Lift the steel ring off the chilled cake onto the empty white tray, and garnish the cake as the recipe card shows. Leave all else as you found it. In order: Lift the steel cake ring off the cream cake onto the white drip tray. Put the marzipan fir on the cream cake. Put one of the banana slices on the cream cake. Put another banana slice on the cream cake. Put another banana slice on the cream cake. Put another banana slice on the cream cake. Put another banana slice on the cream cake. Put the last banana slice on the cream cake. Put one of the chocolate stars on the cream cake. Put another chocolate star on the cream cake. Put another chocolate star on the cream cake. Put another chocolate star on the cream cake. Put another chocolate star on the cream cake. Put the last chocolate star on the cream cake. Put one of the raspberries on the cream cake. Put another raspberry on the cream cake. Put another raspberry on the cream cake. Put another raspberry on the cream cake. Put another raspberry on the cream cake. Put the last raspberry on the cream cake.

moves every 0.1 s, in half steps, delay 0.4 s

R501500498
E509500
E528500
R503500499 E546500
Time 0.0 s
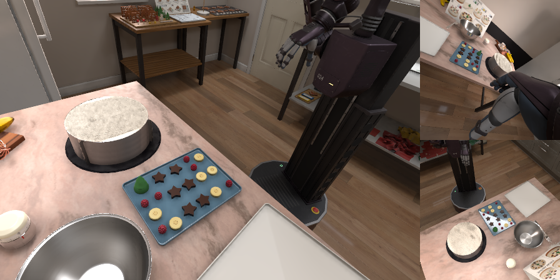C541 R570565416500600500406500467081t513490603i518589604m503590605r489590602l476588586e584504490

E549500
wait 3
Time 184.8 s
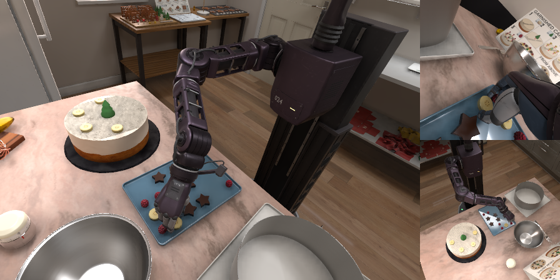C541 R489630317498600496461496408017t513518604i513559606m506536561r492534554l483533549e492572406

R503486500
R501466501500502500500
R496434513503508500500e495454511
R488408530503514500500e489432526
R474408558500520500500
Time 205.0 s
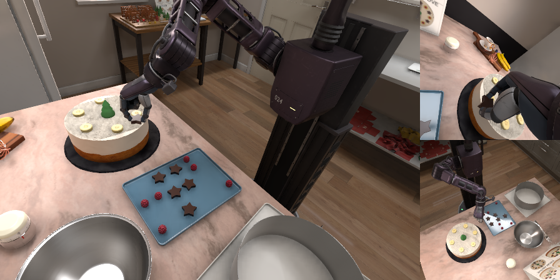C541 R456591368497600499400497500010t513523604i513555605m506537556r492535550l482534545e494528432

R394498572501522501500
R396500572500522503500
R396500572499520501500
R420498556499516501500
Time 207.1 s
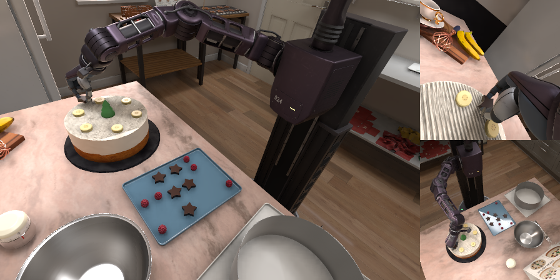C541 R410602399497600501405497531011t513523604i513555605m506537556r492535550l482534545e484550438

Rt499496500i500504500
R503498500
Rm500499503r500500502l500500501
Rm500499504r500499503
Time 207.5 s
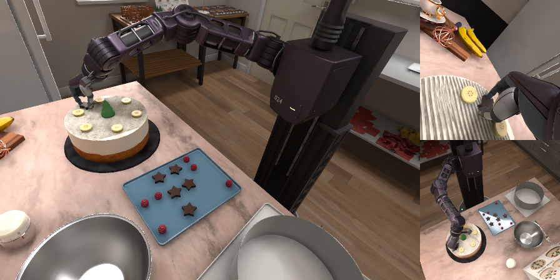C541 R410607399497600501405497531012t514522605i513556606m506537556r492535550l482534545e483552438

Rm500500505r500498503l500500501
Rr500499502l500500501
Rm499500503r500500502l500500501
Rl500500501
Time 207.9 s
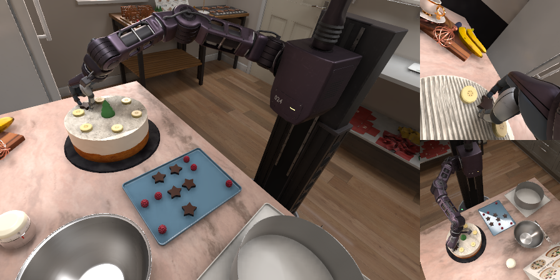C541 R410607399497600501405497531017t513519605i513560606m506537556r492534550l482534545e483552438

Rr500501502l500499503
hold
hold
hold
hold
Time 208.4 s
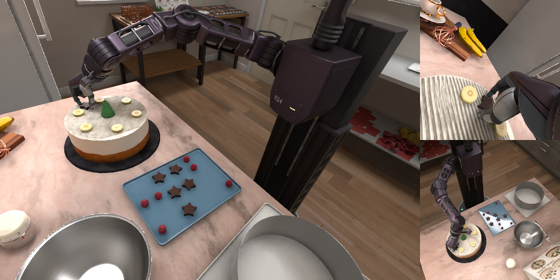C541 R410607399497600501405497531017t513519605i513560606m505536562r492533554l482534547e483552438

R504498499
hold
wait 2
R503478500
R507454498
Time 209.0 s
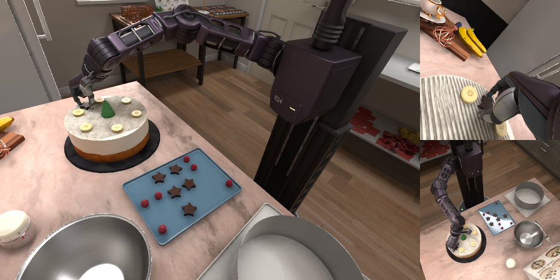C541 R410607399497600501405497531017t513519605i513560606m505536562r492534555l482533550e483552438

R518426493499496501500
R537416482499488501500
R569436466501476501500
R600468452503464500500
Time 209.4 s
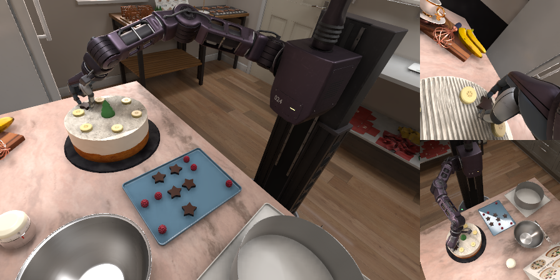C541 R410604399497600501405497531017t513519605i513560606m505536562r492534555l482533550e483551438

R615492442500456500500
R619500440499454499500
R619502440499454499500e510478524
R621502439501454499500e511476511
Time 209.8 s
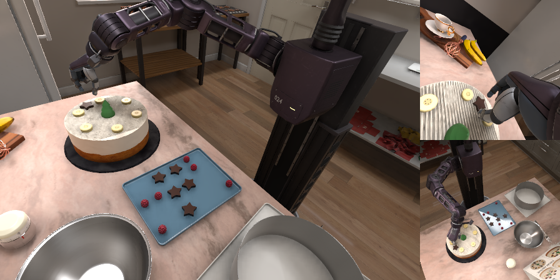C541 R419591394496600501402496520017t513519605i513560606m505536562r492534555l482533550e485543443

R622502437501454499500e508480500
R622506437500454500500e506486491
R617522440499456499500e503494483
R610544445500458497500
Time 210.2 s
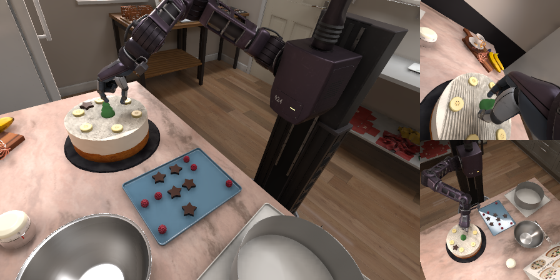C541 R442591383495600499401495489017t513519605i513560606m505536562r492534555l482533550e487538450

R594574452501464499500
R576596459500472500500t500499500i500501500
R563612467499476499500
R553608474499480499500e482558455
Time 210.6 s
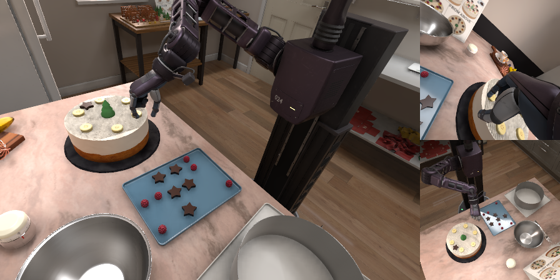C541 R465594371496600498409495460017t513519605i513560606m505536562r492534555l482533550e489534449

R535572484500488500500
R515528493500494500500
hold
hold
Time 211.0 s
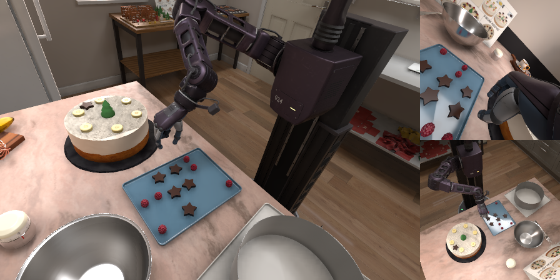C541 R480613364496600498418496443018t513518605i513561606m505536562r492534555l482533550e486542440

hold
hold
R507518493
R510538490
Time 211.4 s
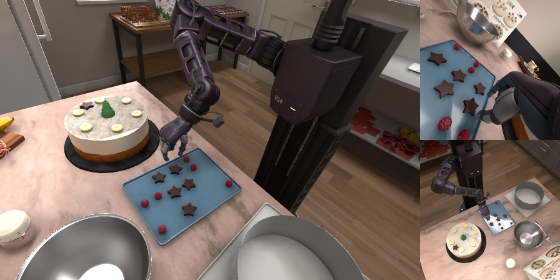C541 R483619362497600498421496439018t513518605i513561606m505536562r492534555l482533550e485547436

R510548493501500499500
R506544497
R504532499
R503518497t500507500i500494500
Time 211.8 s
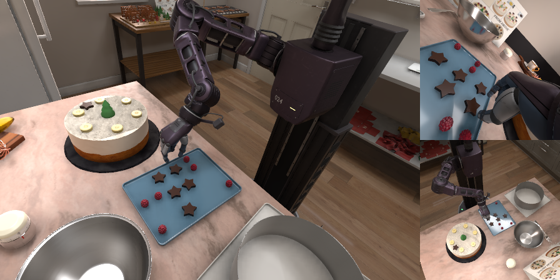C541 R483622362497600498421496439018t513518605i513561606m505536562r492534555l482533550e484547436

hold
R503502500t500507500i500493500
hold
Rt500505498i500494498m500500499r500500499
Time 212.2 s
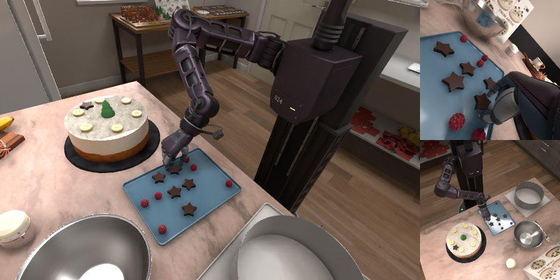C541 R484630361497600498421497439018t513518605i513561606m505536562r492534555l482533550e483554433

Rt500506498i500493498m500500498r500500498l501500498
Ri501493498m500500497r500500497
hold
Rm500500497r500500498l500500498
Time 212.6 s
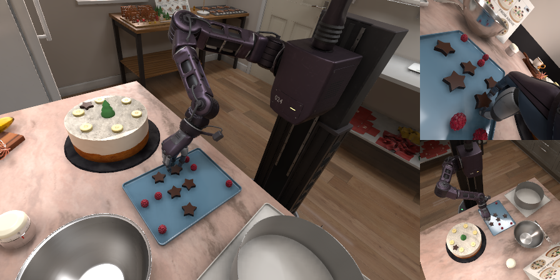C541 R484630361497600498420497439011t513523605i513556606m505536562r492534555l482533550e483555433

Rt501507498r500500498
Rm500500498
Rm500500498r499501498l500501499
R501490499l500501499e501490501
R501472499e504476504
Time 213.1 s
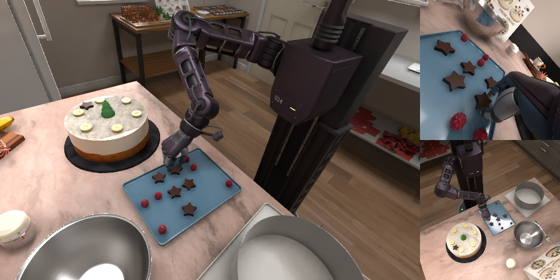C541 R484630361497600498420497439010t512523605i513555606m505536559r492534552l482533547e483555433

R497440500499502501500e507456515
R487404504499506501500e513434530
R470380510500508500500e518426542
R452378515500508500500e519434549
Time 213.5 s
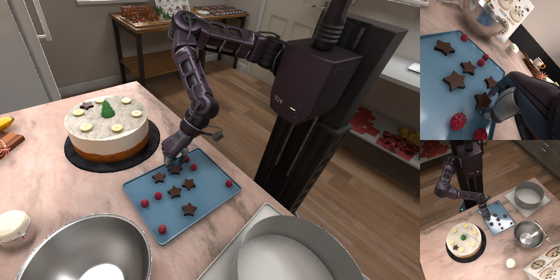C541 R484630361497600498421497439010t513524604i513555606m505537556r491535550l482534546e483554433

R432384518500508500500e518448551
R415398524500508500500e515464548
R400422528500512500500
R387448530500514500500
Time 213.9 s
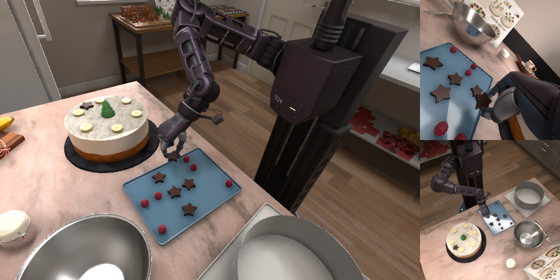C541 R481614362497600498419496442010t513524604i513555606m505537556r491535550l482534546e486543438

R376472533501516501500
R370490536501518501500
R370498536501518501500e489526489
R373500536500518503500e488526475
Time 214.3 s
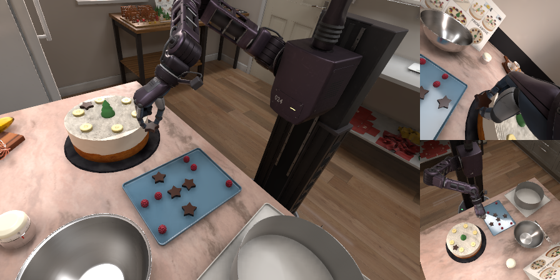C541 R464593366497600497415496447010t513524604i513555606m505537556r491535550l482534546e488535447

R373500536500518503500
R376500533500518503500
R399500527500514503500
R445502514501508501500
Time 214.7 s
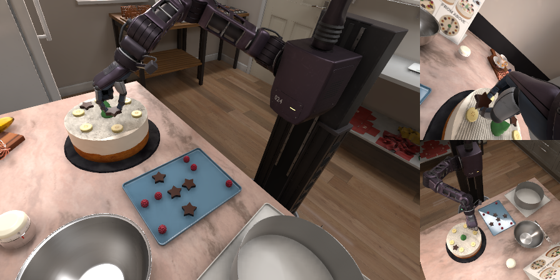C541 R439590373498600498410497457010t513524604i513555606m505537556r491535550l482534546e486540447

R486500503
hold
R504498499
R501504499
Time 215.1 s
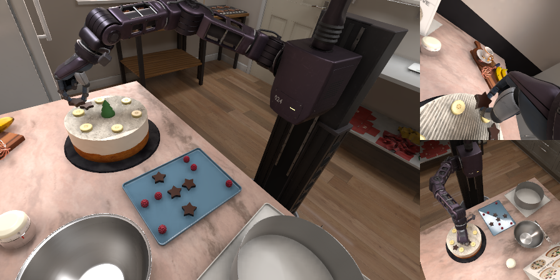C541 R414589380497600498405497468010t513524604i513555606m505537556r491535550l482534546e484547438

R503526497500502503500
R504552499
R503568500
R501572501e493526502
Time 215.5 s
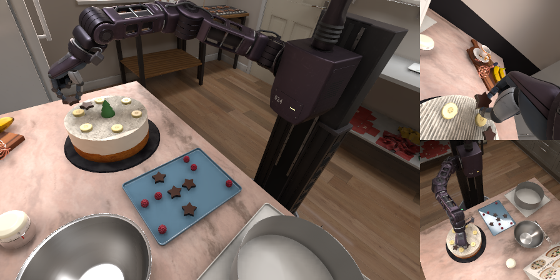C541 R412589381497600499405497469010t513524604i513555606m505537556r491535550l482534546e484548436

R503556500
R504534499t500505499i501495499
R503514500t500502500i500498500
R503504500t500499500i500501500
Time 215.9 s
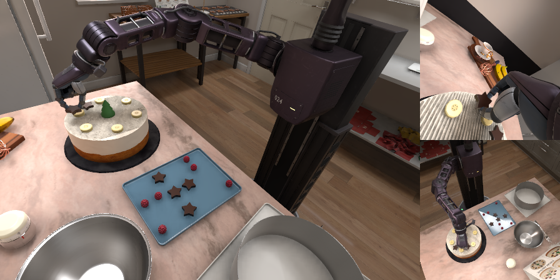C541 R412598381496600499405496470010t513524604i513555606m505537556r491535550l482534546e483552437

Rt500497500i500503500
Rt500496500i500504500
hold
Rm500500503r500500502l500500501
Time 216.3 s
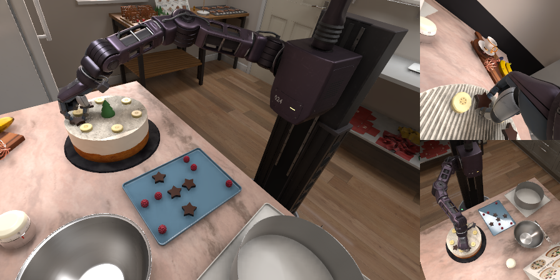C541 R412607381496600499405496470011t513523605i513556606m505537556r491535550l482534545e482555437

Rm500500504l500500502
Rm500500505l500500502
Rm500500502r500500502
Rm500500502l500500501
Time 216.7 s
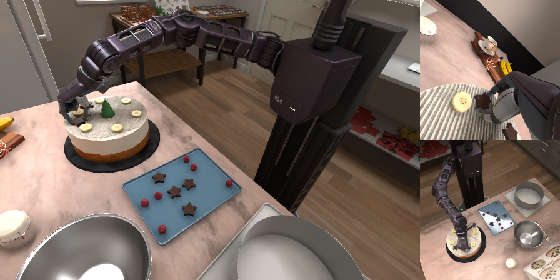C541 R412607381496600499405496470016t513520605i513560606m505537556r491535550l482534546e482555437

Rr500500502l500500501
hold
Rl501500501
Rr500500501
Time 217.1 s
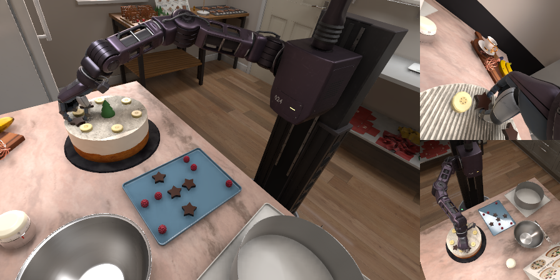C541 R412607381496600499405496470017t512519605i513561606m505536561r491535553l481534548e482555437

hold
R503490500r500499501l500499501
R503472500
R507448496500498500500
R517422491500496500500
R541420481500490500500
R576446468500482500500
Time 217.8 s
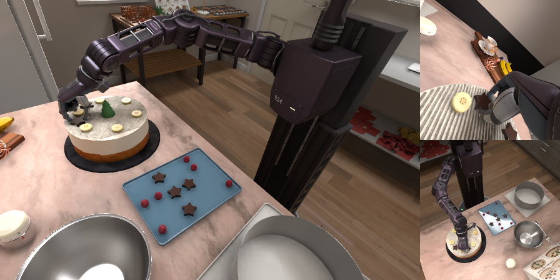C541 R412606381496600499405496470017t512519605i513561606m505536562r491534555l482533550e482555437

R603476455500476500500e510458532
R614494449500472500500e512462525
R615498447501472499500
R615500447501470499500
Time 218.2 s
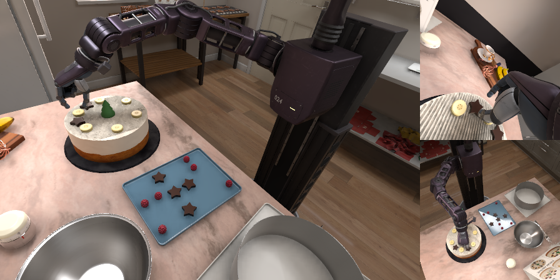C541 R417592378496600499406496466017t512519605i513561606m505536562r491534555l482533550e484549439

R615500447500470497500
R619500446499470499500
R618506447501472499500e508482483
R612518447501472499500e507488473
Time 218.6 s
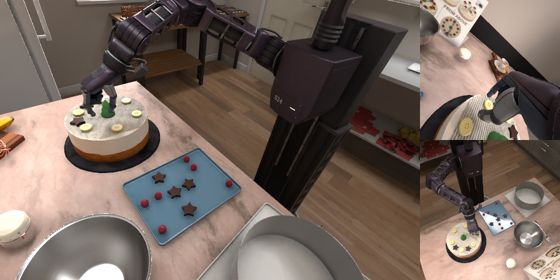C541 R439591368496600498414496449017t513519605i513561606m505536562r491534555l482533550e486541444

R593544456501474499500t500499500e500504472
R559582474499482499500e488532478
R527610490499490499500i500501499e481552482
R508624497499494499500t500499500e480564480
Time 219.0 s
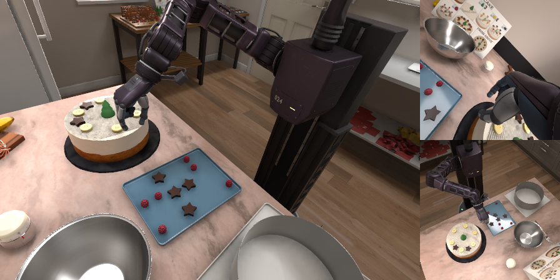C541 R461592358497600498426496433017t513519605i513561606m505536562r491534555l482533550e487538443

R504602499500496500500
R504556499
R503516500
hold
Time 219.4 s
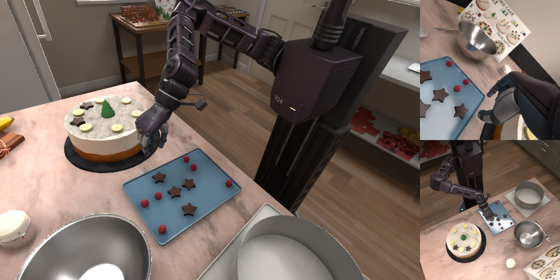C541 R472609354498600497434497425018t512518605i513561605m505536562r491534555l482533550e486542438

hold
hold
hold
R507520493
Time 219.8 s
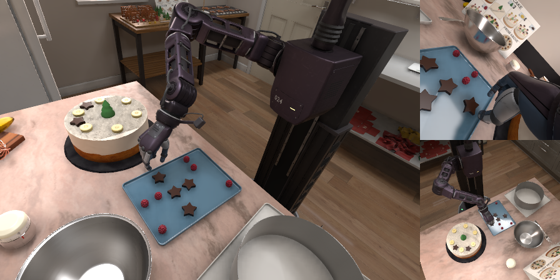C541 R472619354498600497435497424019t512518605i513562605m505536562r491534555l482533550e484550435

R510540490
R510550490
R507544496
R504532499
R503518500t500506500i499496500
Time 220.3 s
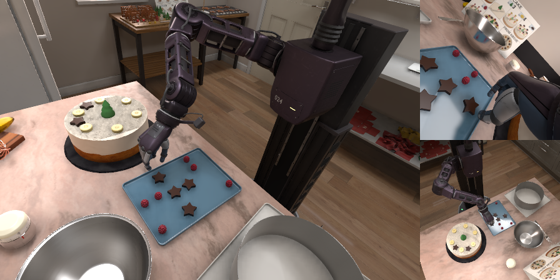C541 R472620353498600497435496424019t512518605i513562605m505536562r491534555l482533550e484551435

hold
Ri500496500
R503500500t500505500i500496500
Ri500496500
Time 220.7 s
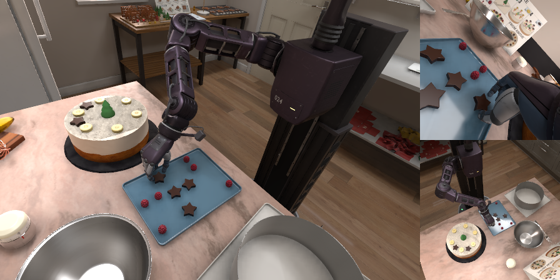C541 R473629352498600497435497424019t512518605i513562605m505536562r491534555l482533550e483557433

Rt500501500i500499500
Rt501503499i501496499m500500499r500500499l501500499
Rm500500498r500500498l501500498
Rt501506499i501494499r500500497
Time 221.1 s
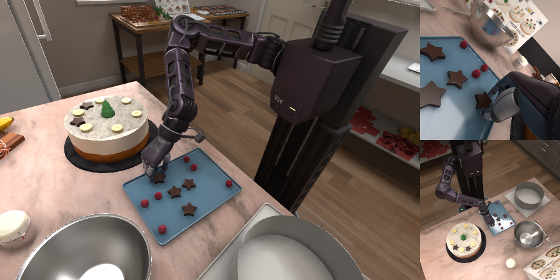C541 R473630352498600497435496424011t512524605i512558605m505536562r491534555l482533550e483558432

Rt500506499m500500498l500500498
Rm500500498r500501498
Rm500500498l500501499
R501488499500498500500i500494499r500501498l500501499
R501472499m500501499
R497438500500494500500m500501499e507454513
R492402506500488500500e512432525
R478376512500484500500
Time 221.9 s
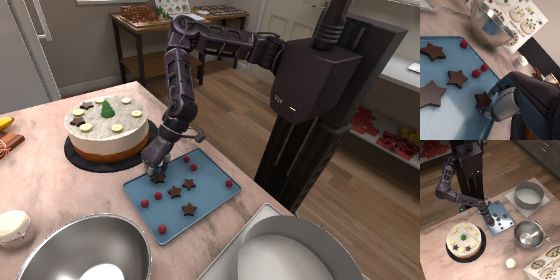C541 R473630352498600497435497424010t513525605i513557605m505536558r492535552l482533547e483558432

R461370518500480500500t500506498m500500499l500500499
R442382525500474500500
R423398534500466500500i501493498
R406426542500458500500r500500499
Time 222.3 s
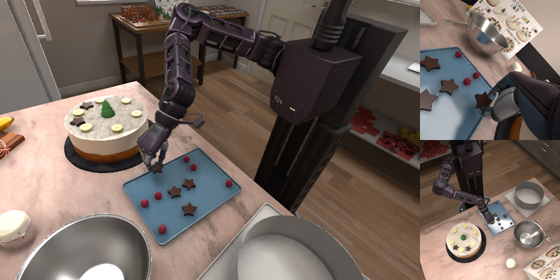C541 R471616353498600497440497420010t513524605i512557605m505537557r492535550l482534546e484550435

R388454550501448501500
R395482545501448501500
R420494534500458500500
R445498525500470500500
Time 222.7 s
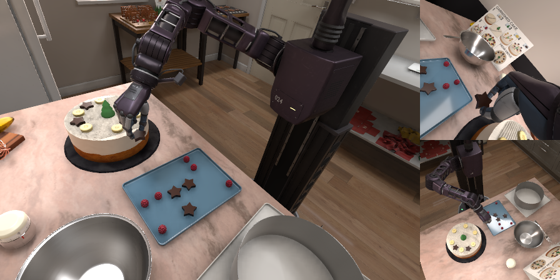C541 R458593358499600497456496410010t512524604i512556605m505537556r492535550l482534545e485542445

R454498522500476503500
R452498521500476503500
R461500518500480503500
hold
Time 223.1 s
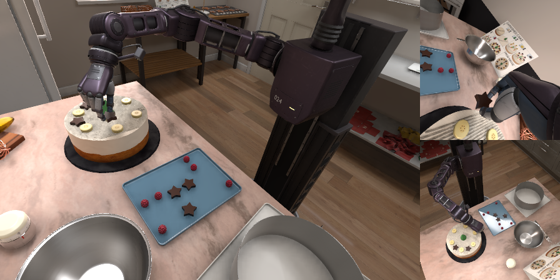C541 R439590366501600497485497401010t512524604i512556605m505537556r492535550l482534545e482553443

hold
hold
hold
hold
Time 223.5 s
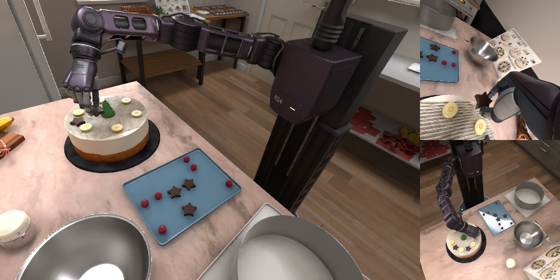C541 R430590370501600496500496400010t512524604i512556605m505537556r492535550l482534545e483556430

R503528500
R501556501
R501572504
R501568501
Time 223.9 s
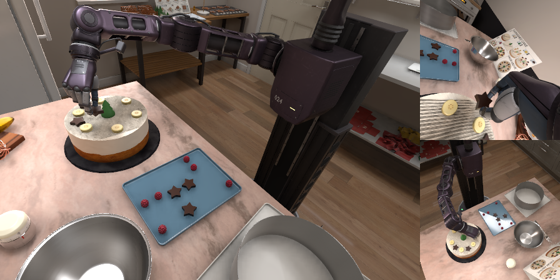C541 R430590371500600496500496400010t512524604i512556605m505537556r492535550l482534545e484557429

R504552499
R504534499t501505499i501496499
R503514500t500502500i500499500
Rt500499500i500501500
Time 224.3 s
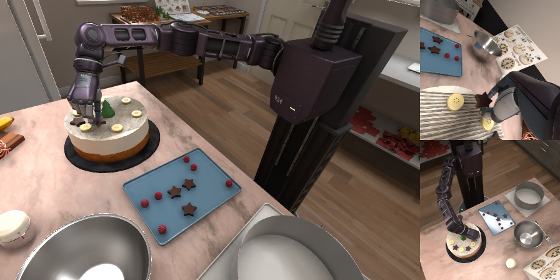C541 R430600371500600496500496400010t512524604i512556605m505537556r492535550l482534545e482561432

Rt500497500i500503500
Rt500497500i500503500
hold
Rt500497500m500500503r500500502l500500501
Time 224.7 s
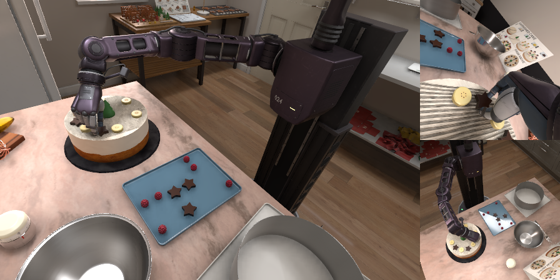C541 R430607371500600496500496400011t512523605i513557605m505537556r492535550l482534545e482566433

Rm500500504r500500503l500500502
Rm500500505r500500503l500500503
Rm500499503r500500503l500500501
Rm500500502l500500501
